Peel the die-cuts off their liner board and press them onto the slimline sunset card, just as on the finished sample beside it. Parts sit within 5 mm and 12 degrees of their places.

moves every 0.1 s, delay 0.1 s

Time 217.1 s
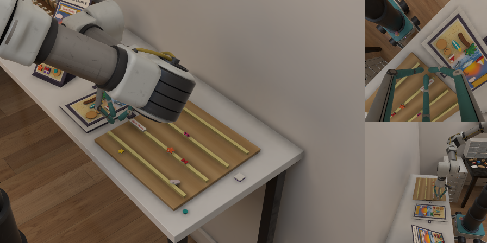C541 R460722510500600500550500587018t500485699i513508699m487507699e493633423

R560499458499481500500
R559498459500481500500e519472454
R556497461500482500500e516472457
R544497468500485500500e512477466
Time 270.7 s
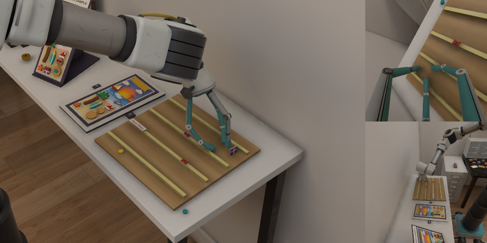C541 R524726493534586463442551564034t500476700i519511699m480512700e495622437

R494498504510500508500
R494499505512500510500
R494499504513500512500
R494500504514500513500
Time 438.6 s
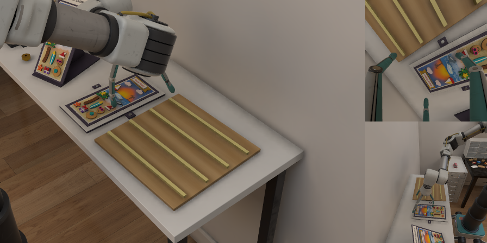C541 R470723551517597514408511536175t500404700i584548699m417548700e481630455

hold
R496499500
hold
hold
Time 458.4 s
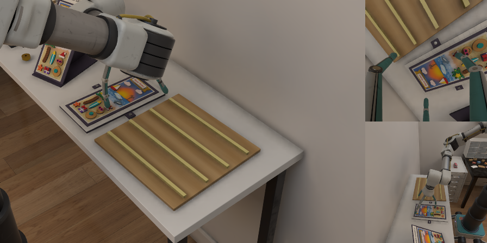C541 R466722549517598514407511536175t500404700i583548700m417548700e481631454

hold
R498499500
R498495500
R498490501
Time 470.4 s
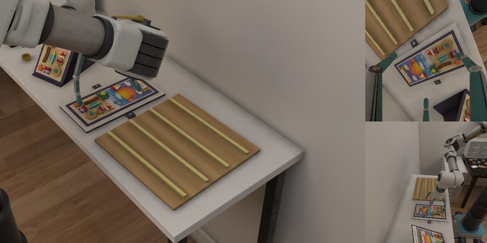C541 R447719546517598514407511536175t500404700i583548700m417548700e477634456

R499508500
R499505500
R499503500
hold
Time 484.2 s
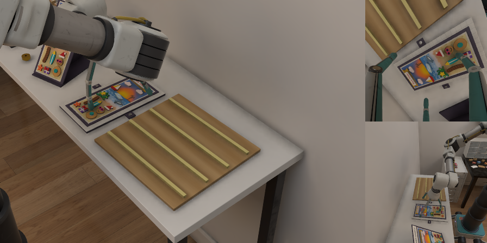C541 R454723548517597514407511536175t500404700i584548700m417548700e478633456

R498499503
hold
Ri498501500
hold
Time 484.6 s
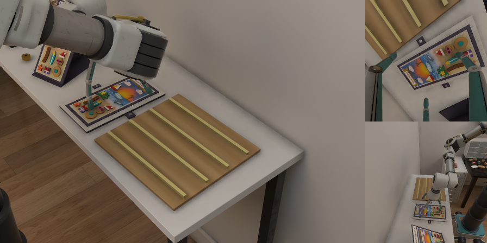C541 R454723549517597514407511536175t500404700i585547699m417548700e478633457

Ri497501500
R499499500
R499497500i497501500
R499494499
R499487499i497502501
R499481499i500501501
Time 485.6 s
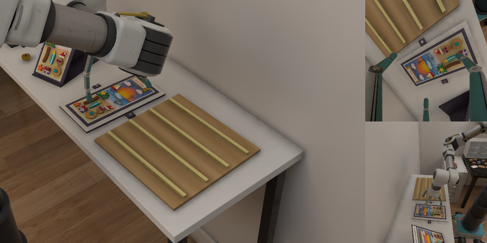C541 R454715547516598513407510536175t500404700i583549700m417548700e481630456

R493457477494500508500
R493454475493500509500
R492453474492500509500
R492455476492500508500
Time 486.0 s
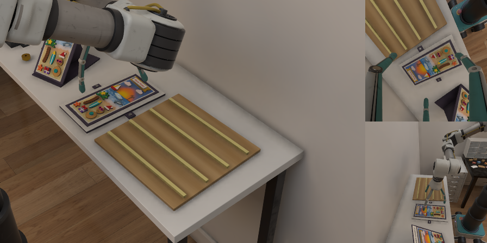C541 R452701539507600506407504535175t500404700i583548700m417548700e487624452

R493463481494500507500
R495473486495500505500
R497484491
R498492496
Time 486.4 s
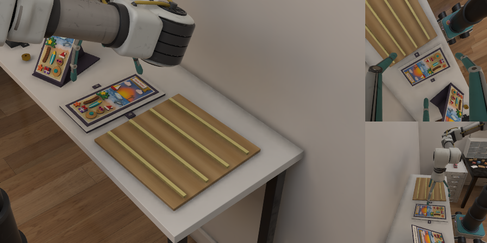C541 R450691533500600501406500535175t500404700i583548700m417548700e490621451

hold
hold
hold
R499503503501500499500
R500508507501500498500
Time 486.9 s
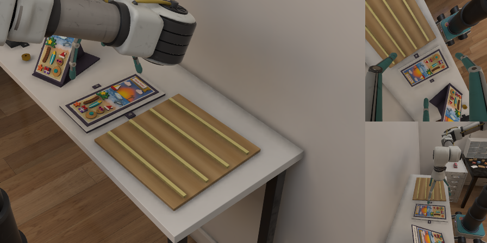C541 R450691533500600500406500535175t500404700i583548700m417548700e490620451

R502517513503500497500
R504525519504500495500
R506532523505500494500
R507535526506500493500
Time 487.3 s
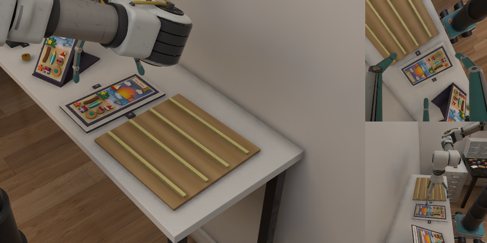C541 R451698538504600503407503535175t500404700i583548700m417548700e488623453

R507536527506500493500
R507536528506500492500
R506536527506500493500
R506534526506500493500
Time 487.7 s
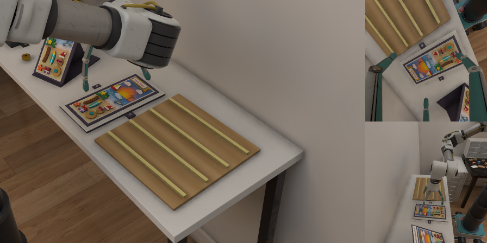C541 R455710547512599509407508536175t500404700i583548700m417548700e482627457

R505527521505500494500
R504520515504500495500
R501516509
R500516504
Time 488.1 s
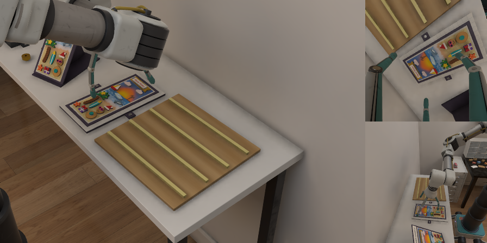C541 R457718553517598513408511536175t500404700i583548700m417548700e478630460

R499514501
R499511500
R499506500
R499504500
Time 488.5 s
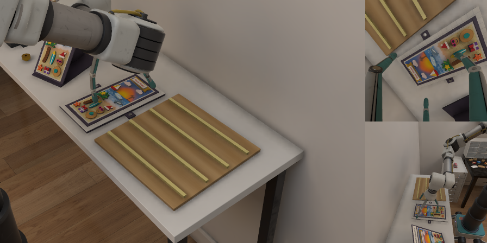C541 R457722553518597514408511536175t500404700i583548700m417548700e476632460

hold
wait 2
R499501500
hold
hold
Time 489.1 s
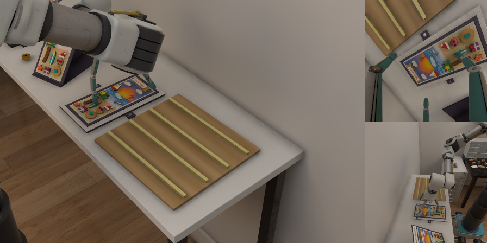C541 R457722553517598514408511536175t500404700i583548700m417548700e476632460

hold
R498502500
Ri500500499
R498503500
hold
R499503500
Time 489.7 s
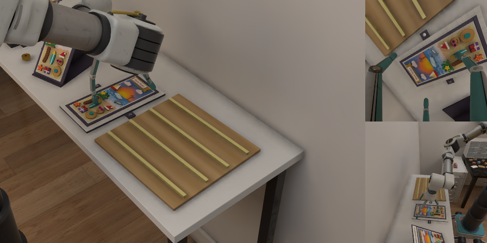C541 R457723553517598514407511536175t500404700i583548699m417548700e476632460

R499503500
R499504500
R499504500501500499500
R499505500i500501501
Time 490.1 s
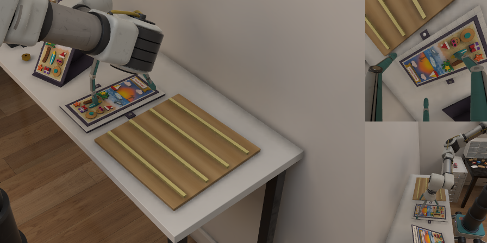C541 R457723554516598513407510536175t500404700i584548699m417548700e476632460

R499505499
R499505499
hold
R499506499
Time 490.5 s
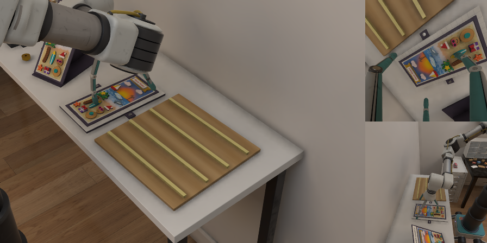C541 R457723554515598513407509536175t500404700i583547700m417548700e476632460

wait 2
R499504499
R499502499i500502501
R499500499
R499499499i500503500
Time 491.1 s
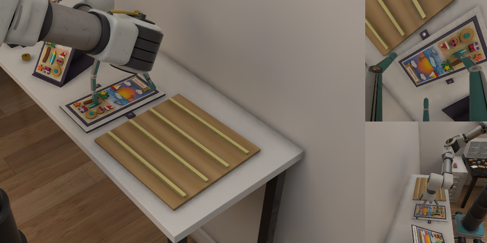C541 R457723554515598513407509536175t500404700i584547700m417548700e476632460

R498497499
R498495499
R496490499
R494486498i500499500e506493500
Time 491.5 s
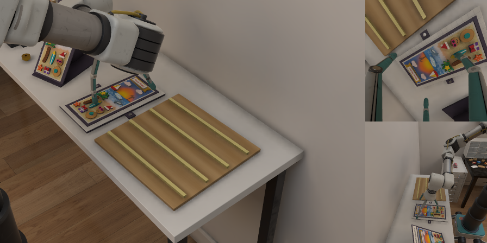C541 R457722553517598514407511536175t500404700i583550700m417548700e476632460

R486487496
R478493494
R479502494
R486509497
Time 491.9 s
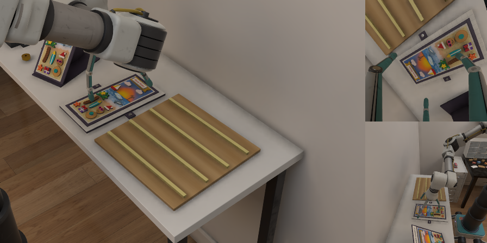C541 R452719552517597514407511536175t500404700i583549700m417548700e477631460

R494512499
R498511500
R500507500
R502503500
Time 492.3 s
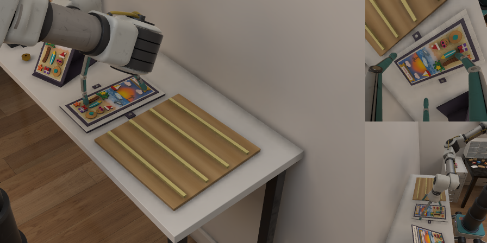C541 R450722552517597514407511536175t500404700i583549700m417548700e475633460

R503500500
R504500501
R502499501
hold
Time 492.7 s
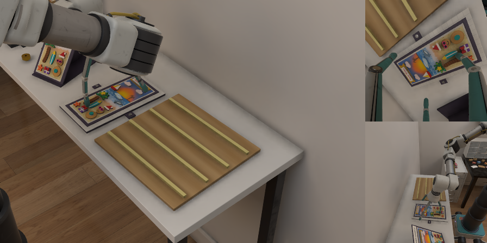C541 R452723552517597514407511536175t500404700i583549700m417548700e475633460

hold
R498497500
R499494500
R503493501
R508493502
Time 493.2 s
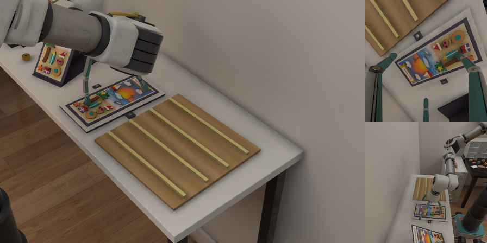C541 R452722552517597514407511536175t500404700i583549700m417548700e476633460

R511497503
R512500503
R508503502
R504503501
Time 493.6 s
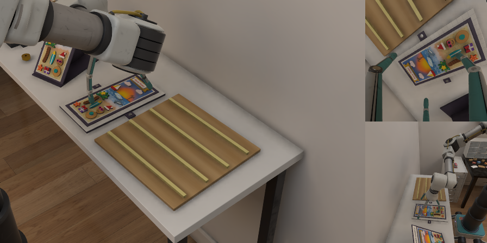C541 R455721553517597514407511536175t500404700i583549700m417548700e477632459

hold
R499501500
hold
hold
Ri500499500
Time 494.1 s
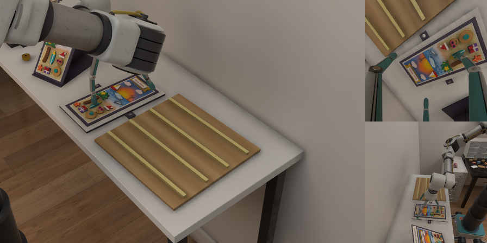C541 R456722553517598514407511536175t500404700i583549700m417548700e477632459

R499501500i500499499
hold
hold
Ri501499500
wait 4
R499501500
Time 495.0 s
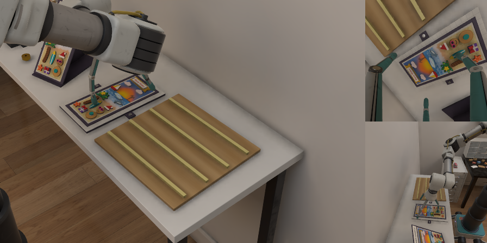C541 R456723553517598514407511536175t500404700i583549699m417548700e477632459

Ri501498501
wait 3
R499501500
R499500500
R499498500
R499497500
R501497502i500499500
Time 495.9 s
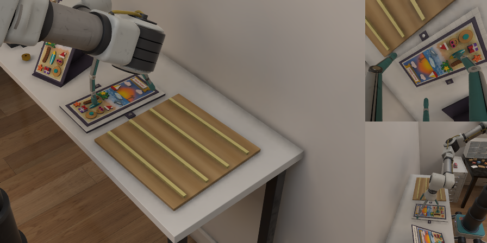C541 R456722553517598514407511536175t500404700i584548700m417548700e477632459

R502497503
R501499504i499501500
R500500503
R499501501
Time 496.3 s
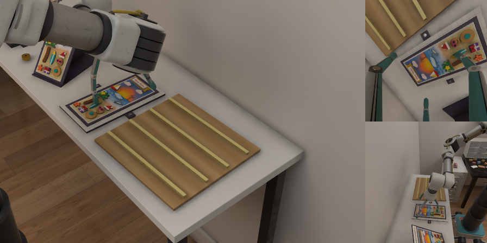C541 R457722554517597514407511536175t500404700i583547700m417548700e476632460

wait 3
Ri501501499
hold
R499500500
hold
R499500500
hold
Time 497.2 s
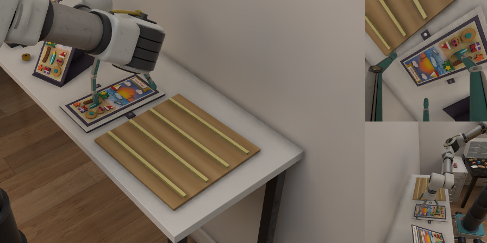C541 R457723554517598514407511536175t500404700i583549699m417548700e476632460

hold
R499501500
Ri501500500
hold
hold
R498501500
hold
hold
Ri501500500
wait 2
R499500500
R499499500
R499498500
R498496500
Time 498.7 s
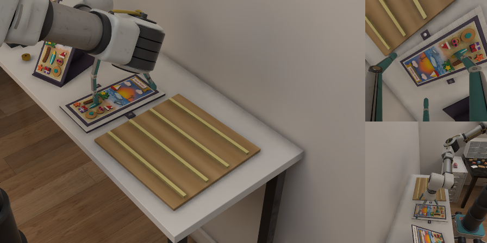C541 R457723554517598514407511536175t500404700i583548700m417548700e476632460

R497491500
R494486500
R487487499
R480493498i499500500
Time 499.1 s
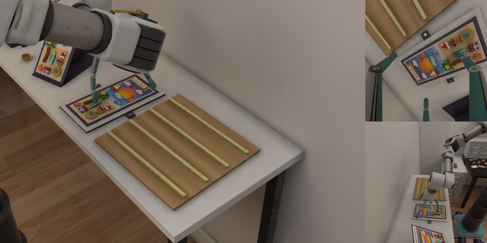C541 R456720553517597514407511536175t500404700i584548700m417548700e477631460

R482502498
R488509499
R495512500
R498510500
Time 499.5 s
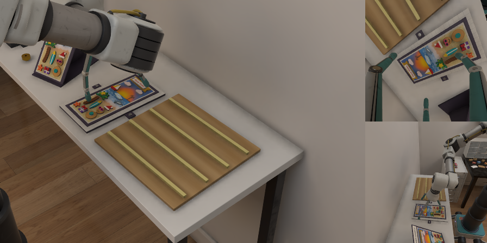C541 R452721553517597514407511536175t500404700i583548700m417548700e475633460

R500506500
R502503499
R503501499
R503500499
